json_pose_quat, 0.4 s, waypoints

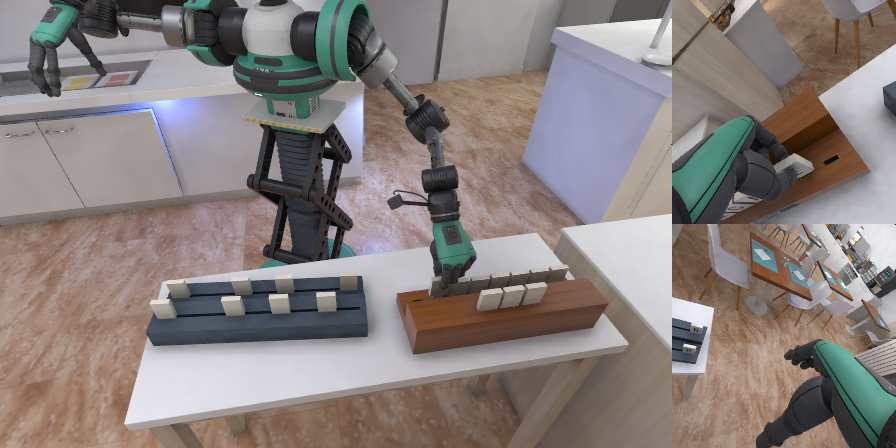R 462 -220 466, 0 0 -100, 100 0 0, 96, tips 15 -12 123, 21 106 124, 4 106 125, -13 107 122, -28 104 102. L 393 570 90, 1 1 -100, -82 -57 -2, 1, tips 15 -34 124, 17 -56 125, 6 -45 63, -10 -42 56, -22 -42 51. Base. Camera 985 608 731, -69 -33 -64, -40 92 -4
{"right": {"position": [0.462, -0.220, 0.466], "rotation": [0.001, -0.707, -0.707, 0.001], "gripper": 0.096, "thumb": [0.015, -0.012, 0.123], "index": [0.021, 0.106, 0.124], "middle": [0.004, 0.106, 0.125], "ring": [-0.013, 0.107, 0.122], "little": [-0.028, 0.104, 0.102]}, "left": {"position": [0.393, 0.570, 0.090], "rotation": [0.008, -0.885, 0.465, -0.003], "gripper": 0.001, "thumb": [0.015, -0.034, 0.124], "index": [0.017, -0.056, 0.125], "middle": [0.006, -0.045, 0.063], "ring": [-0.010, -0.042, 0.056], "little": [-0.022, -0.042, 0.051]}, "base": [0.000, 0.000, 0.000]}

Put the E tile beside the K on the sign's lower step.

{"right": {"position": [0.462, -0.221, 0.466], "rotation": [0.000, -0.707, -0.707, 0.000]}, "left": {"position": [0.393, 0.570, 0.081], "rotation": [0.013, -0.883, 0.468, -0.006], "gripper": 0.000, "thumb": [0.016, -0.045, 0.120], "index": [0.018, -0.045, 0.121], "ring": [-0.010, -0.041, 0.057], "little": [-0.021, -0.041, 0.051]}}
